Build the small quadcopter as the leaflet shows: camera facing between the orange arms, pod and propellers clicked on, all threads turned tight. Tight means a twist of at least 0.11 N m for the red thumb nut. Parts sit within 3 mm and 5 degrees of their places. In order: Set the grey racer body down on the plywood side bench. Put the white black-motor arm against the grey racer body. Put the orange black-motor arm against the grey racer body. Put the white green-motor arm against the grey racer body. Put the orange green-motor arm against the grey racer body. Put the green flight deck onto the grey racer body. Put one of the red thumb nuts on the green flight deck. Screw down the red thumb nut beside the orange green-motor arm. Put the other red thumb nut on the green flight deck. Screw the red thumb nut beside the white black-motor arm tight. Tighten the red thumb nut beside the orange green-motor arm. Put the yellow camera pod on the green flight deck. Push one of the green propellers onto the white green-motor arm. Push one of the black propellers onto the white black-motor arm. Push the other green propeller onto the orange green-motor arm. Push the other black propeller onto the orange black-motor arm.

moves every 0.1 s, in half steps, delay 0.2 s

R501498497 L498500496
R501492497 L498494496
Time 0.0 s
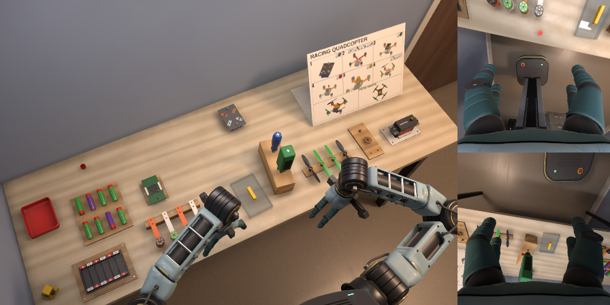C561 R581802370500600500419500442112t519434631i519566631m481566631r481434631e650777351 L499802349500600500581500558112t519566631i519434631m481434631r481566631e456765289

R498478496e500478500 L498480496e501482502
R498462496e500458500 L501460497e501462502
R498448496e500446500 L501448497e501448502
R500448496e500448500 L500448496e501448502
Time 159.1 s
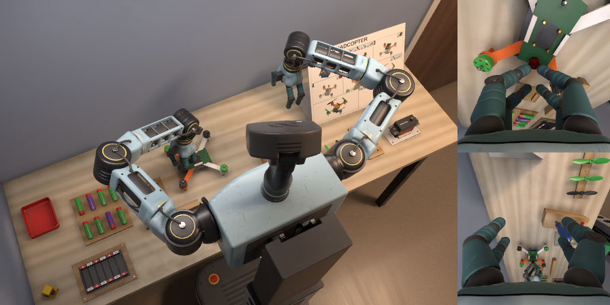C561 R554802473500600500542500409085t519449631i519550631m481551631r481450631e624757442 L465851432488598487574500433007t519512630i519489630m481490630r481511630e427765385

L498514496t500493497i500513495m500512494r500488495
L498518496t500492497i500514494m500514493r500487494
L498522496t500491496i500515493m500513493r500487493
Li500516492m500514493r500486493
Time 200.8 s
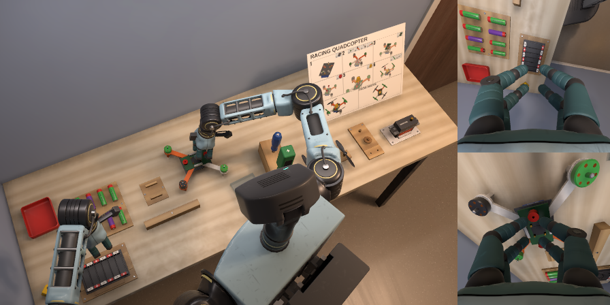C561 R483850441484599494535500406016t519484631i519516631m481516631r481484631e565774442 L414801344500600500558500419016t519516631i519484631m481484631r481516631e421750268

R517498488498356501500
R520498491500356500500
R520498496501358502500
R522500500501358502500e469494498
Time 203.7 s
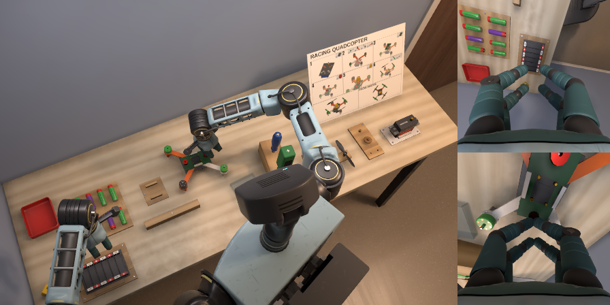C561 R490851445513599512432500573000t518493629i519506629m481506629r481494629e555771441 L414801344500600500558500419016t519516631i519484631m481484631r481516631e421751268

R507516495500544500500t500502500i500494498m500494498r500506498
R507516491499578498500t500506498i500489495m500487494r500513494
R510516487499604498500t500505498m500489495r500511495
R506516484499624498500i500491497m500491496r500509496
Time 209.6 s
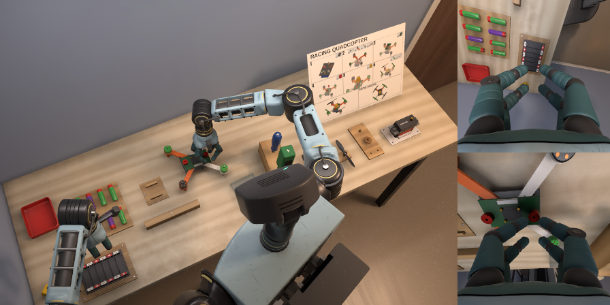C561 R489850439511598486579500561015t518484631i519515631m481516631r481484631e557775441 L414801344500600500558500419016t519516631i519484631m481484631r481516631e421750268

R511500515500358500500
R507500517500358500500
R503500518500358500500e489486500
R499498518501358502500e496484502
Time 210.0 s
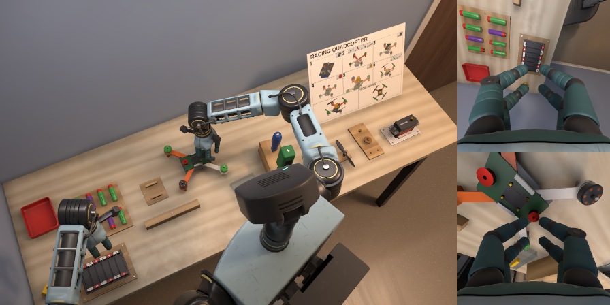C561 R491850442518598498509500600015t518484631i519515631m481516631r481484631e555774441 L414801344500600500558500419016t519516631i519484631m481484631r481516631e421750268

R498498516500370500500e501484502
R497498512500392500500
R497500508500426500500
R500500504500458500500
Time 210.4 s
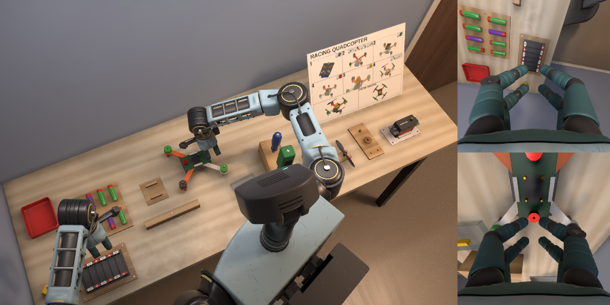C561 R490850445515598509446500584015t518484631i519515631m481516631r481484631e555771441 L414801344500600500558500419016t519516631i519484631m481484631r481516631e421750268

hold
hold
hold
hold
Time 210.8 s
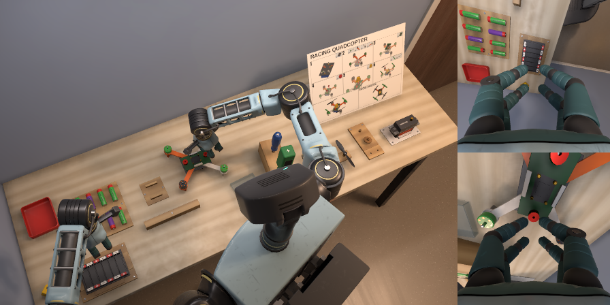C561 R490850446513598512432500573015t518484631i519515631m481516631r481484631e555771441 L414801344500600500558500419016t519516631i519484631m481484631r481516631e421750268

R501482502498504501500t500498500i500502500m500502500r500498500
R498468512497506503500
R495462539493518509500
R493472566490530513500
R491488586488538518500
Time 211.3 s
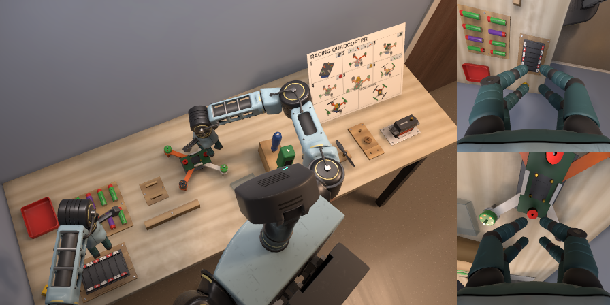C561 R489847447512599510434500575018t518482631i519517631m481517631r481483631e557770441 L414801344500600500558500419016t519516631i519484631m481484631r481516631e421750268

R490506589488540518500
R491520571490532517500
R494528548495522513500
R499522524
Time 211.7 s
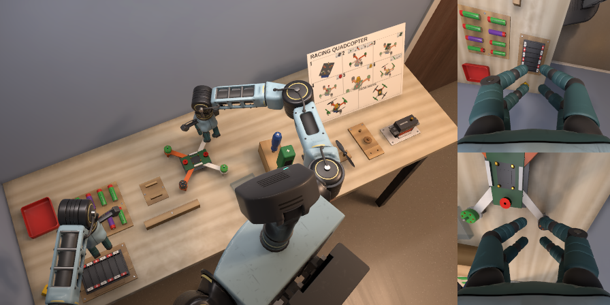C561 R487846461503600501452501588019t518482631i519517631m481518631r481482631e557771441 L414801344500600500558500419016t519516631i519484631m481484631r481516631e421750268

hold
hold
hold
R501508497
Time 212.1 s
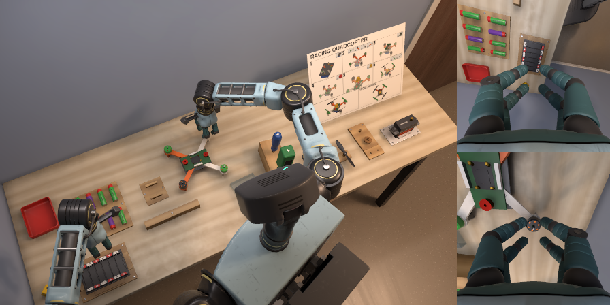C561 R487849464500600500456500590019t518482631i519517631m481518631r481482631e557773441 L414801344500600500558500419016t519516631i519484631m481484631r481516631e421750268

R502518499
R502530499
R502536499
R502532499
R501526497500500500500
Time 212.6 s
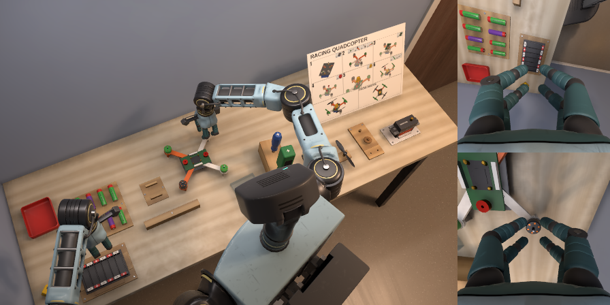C561 R487853465500600500456500590019t518482631i519517631m481518631r481482631e556775441 L414801344500600500558500419016t519516631i519484631m481484631r481516631e421750268

hold
hold
R502500499
hold
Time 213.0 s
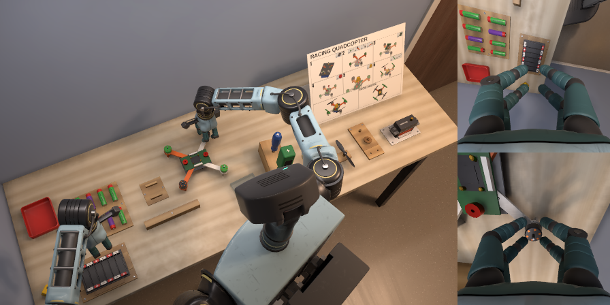C561 R487857464500600500456500590019t518482631i519517631m481518631r481482631e555776440 L414801344500600500558500418016t519516631i519484631m481484631r481516631e421750268

Rt501500500
hold
Rt500505500i500495500m500495500r500505500
hold
Rt500505500m500495500r500505500
Rt500503499i500495499m500495499r500505499
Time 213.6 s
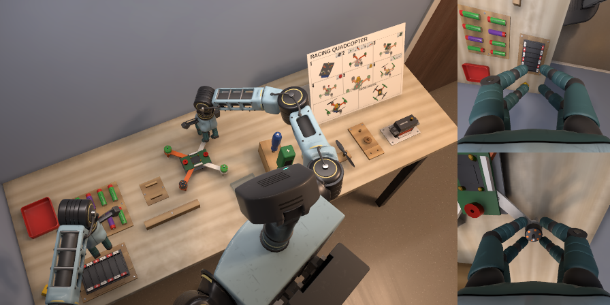C561 R487857464500600500456500590011t518486631i519514631m481514631r481486631e555776440 L414801344500600500558500419016t519516631i519484631m481484631r481516631e421750268

Rt500506497i500491496m500490496r500510496
Rt500501500i500499500m500499500r500501500
Rt500499501
Ri500503502m500504502r500496502
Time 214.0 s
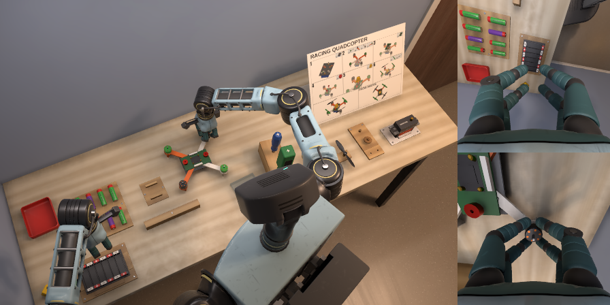C561 R487857465500600500456500590004t519489630i519510630m481509630r481490630e555776440 L414801344500600500558500419016t519516631i519484631m481484631r481516631e421750268

Ri500503501
Ri500502501
Rt500499501i500501500r500499500
Rr500501500
Rm500500499r500501500
R504500498
Rt500498500
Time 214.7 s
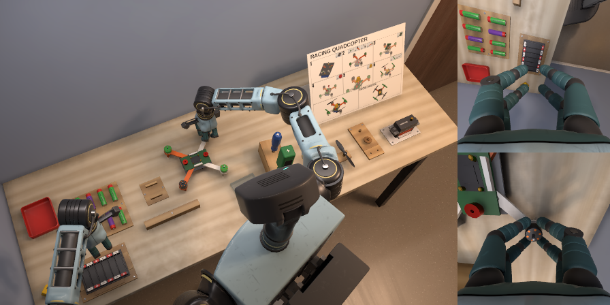C561 R487857464500600500456500590008t519489631i519513631m481512631r481488631e555776440 L414801344500600500558500419016t519516631i519484631m481484631r481516631e421750268

R506500498
R507500497m500500501
hold
Ri500499500
hold
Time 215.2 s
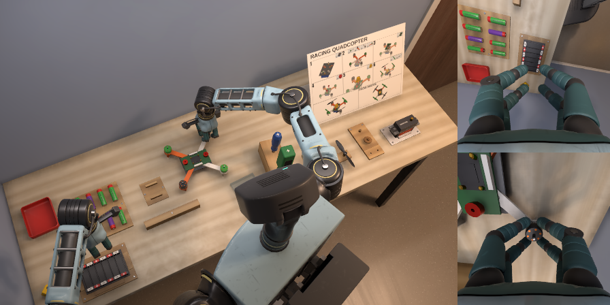C561 R488857464500600500456500590009t519487631i519513631m481512631r481488631e556776441 L414801344500600500558500419016t519516631i519484631m481484631r481516631e421750268

hold
Rt500493500i500505500m500505500r500494500
Rt500492500
Rt500492500
Rt500495500
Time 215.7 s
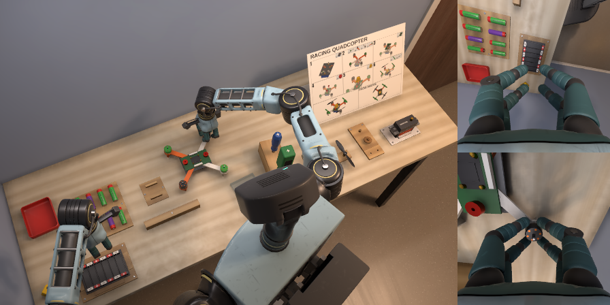C561 R488857464500600500456500590016t519483631i519515631m481515632r481485631e556776441 L414801344500600500558500419016t519516631i519484631m481484631r481516631e421750268

R502498499
R500492500t500499500
R500484500t500501500
R499472498t500503500
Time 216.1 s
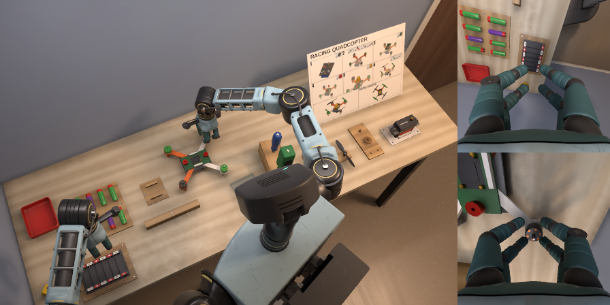C561 R488857464500600500456500590022t519478631i519517631m481517632r481482631e556776441 L414801344500600500558500419016t519516631i519484631m481484631r481516631e421750268

R501466497t500504500
R501462497
R502470499
R502480499
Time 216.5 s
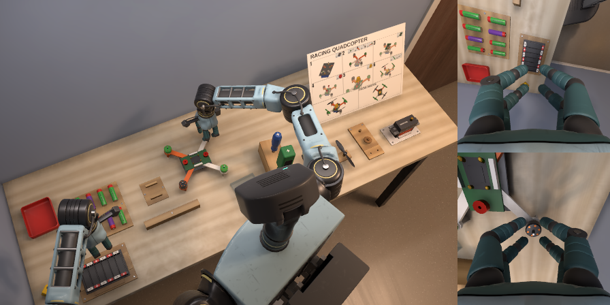C561 R487852464500600500456500590019t519482631i519517631m481517632r481482631e557774441 L414801344500600500558500419016t519516631i519484631m481484631r481516631e421750268

hold
hold
hold
R501488493502492499500t500496500i500504500m500504500r500496500
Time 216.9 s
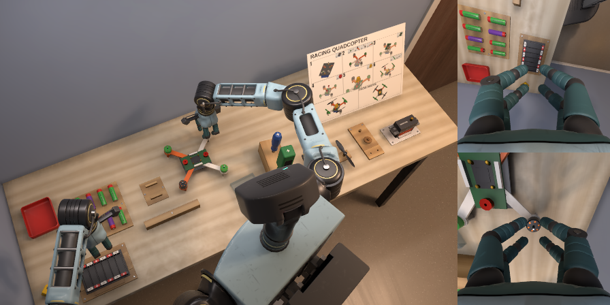C561 R487849464500600500456500590018t519483631i519517631m481517632r481482631e558773441 L414801344500600500558500419016t519516631i519484631m481484631r481516631e421750268

R502476484503480497500
R502472469504456494500i500504500
R503476455507436491500
R502486445511420489500
R502494438512414488500
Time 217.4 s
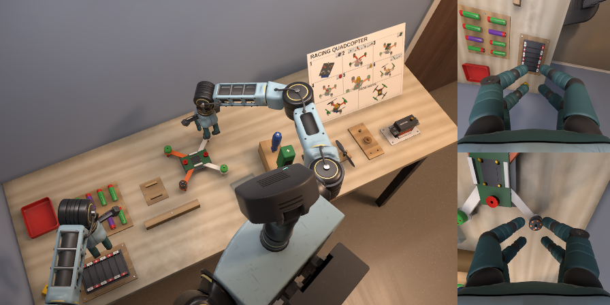C561 R487846461502600502443500582026t519479631i519521631m481521632r481479632e558771442 L414801344500600500558500419016t519516631i519484631m481484631r481516631e421750268

R502500438513412490500e494488501
R502506443514418492500e494486501
R502516454510434493500e496494500
R504520468507454497500
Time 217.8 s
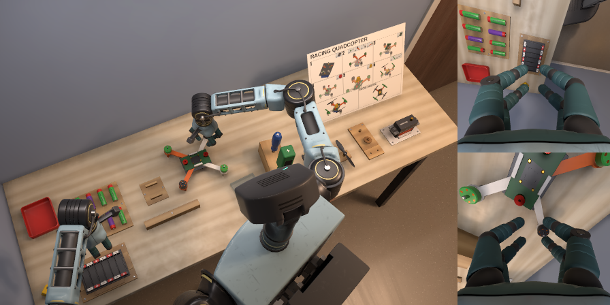C561 R487845451505599513408499540027t519479631i519522631m481521632r481478632e558769442 L414801344500600500558500419016t519516631i519484631m481484631r481516631e421750268

R503518481
R503510492502490499500
hold
hold
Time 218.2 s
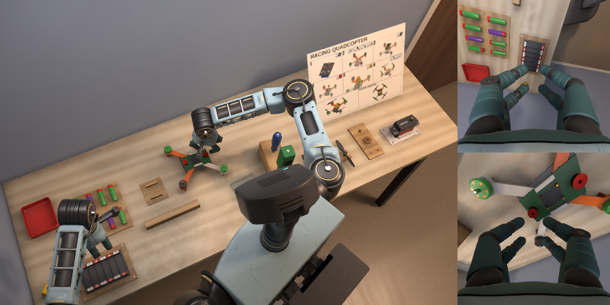C561 R487848447503598517402500521027t519479631i519522631m481521632r481478632e558769442 L414801344500600500558500419016t519516631i519484631m481484631r481516631e421750268

hold
R502502499
R500506500498500501500
R500508500
R502508499
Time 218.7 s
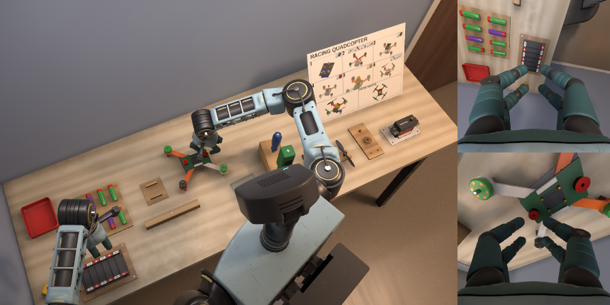C561 R488849447504598517402500520027t519479631i519522631m481521632r481478632e558770442 L414801344500600500558500419016t519516631i519484631m481484631r481516631e421750268

hold
R502502499
hold
hold
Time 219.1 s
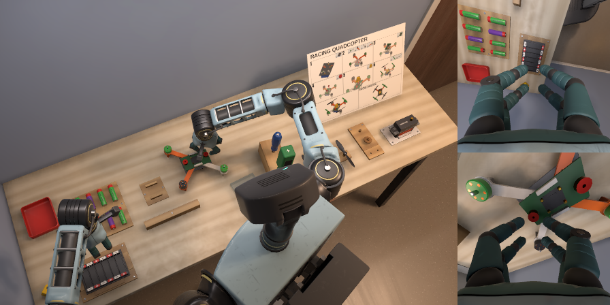C561 R487850447504599517402500520027t519479631i519522631m481521632r481478632e558770442 L414801344500600500558500419016t519516631i519484631m481484631r481516631e421750268

hold
Rt500511500i500489500m500494500r500506500
hold
Rt500505500i500494500m500494500r500506500
Rt500504500i500495500m500494500r500506500
Rt500501500i500499500
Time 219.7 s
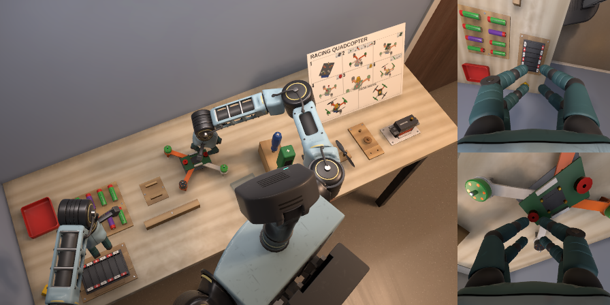C561 R487850447504599517402500520010t519487631i519513631m481516632r481484632e558770442 L414801344500600500558500419016t519516631i519484631m481484631r481516631e421750268

Rt500506498i500491497m500491497r500509497
Rt500501499i500498499m500498499r500502499
Rt500501500i500499500m500499500r500502500
Rt500499501i500502501m500501501
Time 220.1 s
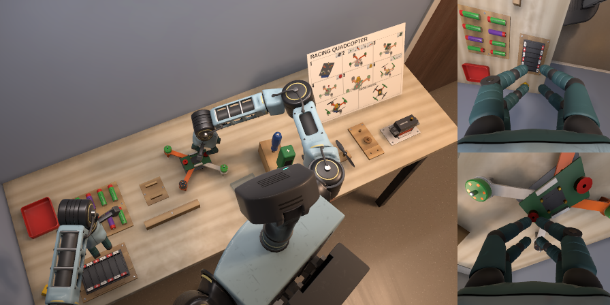C561 R487850447504599517402500520003t519490631i519509631m481511631r481489631e558770442 L414801344500600500558500419016t519516631i519484631m481484631r481516631e421750268

R502500499t500499501
R502502499
R502504499
R502506499
R502510499
R502512499
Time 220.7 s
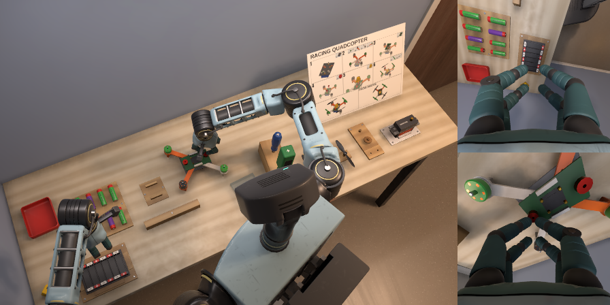C561 R487851447504599517402500520004t519490631i519510631m481511631r481490631e558770442 L414801344500600500558500419016t519516631i519484631m481484631r481516631e421750268

R502512499
R504512500500512500500
R506514499500532500500
R510514498500562500500
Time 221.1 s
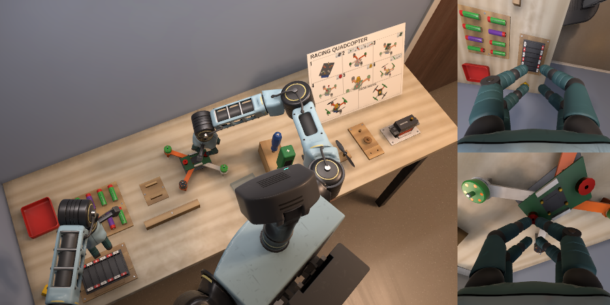C561 R487852447504599516402500521004t518490631i519510631m481511631r481490631e557771441 L414801344500600500558500419016t519516631i519484631m481484631r481516631e421750268

R513514495500592500500
R516512491500616500500i500501501
R514512487502628499500t501499501
R513512484501632497500
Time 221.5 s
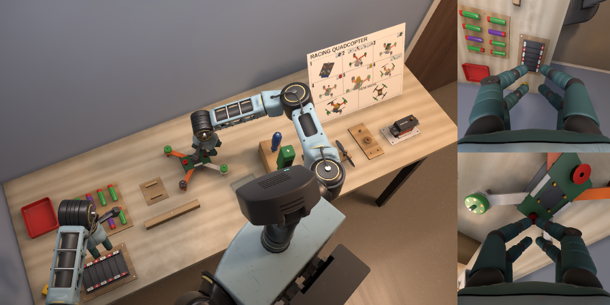C561 R489852446509599514416500554004t518490630i519510631m481511631r481490631e556772441 L414801344500600500558500419016t519516631i519484631m481484631r481516631e421750268

R510512483501632497500
R507512482499632498500t501499502
R504512479499632498500i500501501e495510498
R500512480499632498500
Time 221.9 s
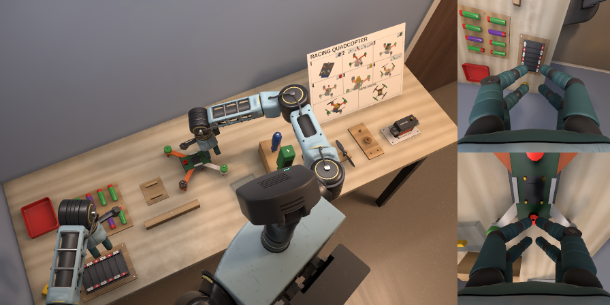C561 R491852444516599504475500597004t518490630i519510631m481511631r481490631e555775441 L414801344500600500558500418016t519516631i519484631m481484631r481516631e421750268

R497514482498632496500
R493514483498632496500t502497501
R491514484498632496500
R488514488499632498500t502496502
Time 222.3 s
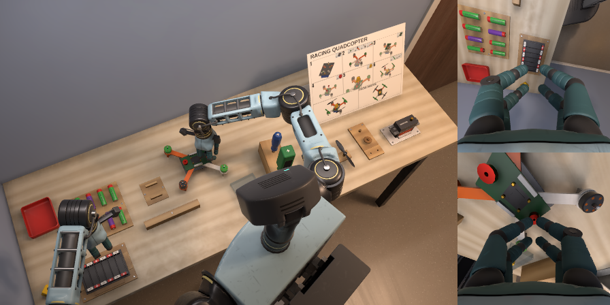C561 R490852440514599492549501587003t518492631i519511631m481511631r481490631e556776441 L414801344500600500558500419016t519516631i519484631m481484631r481516631e421751268

R487514490497632499500t501495502i500499501
R484514494497632499500
R483514496496632500500
R482514499496632500500t501494502
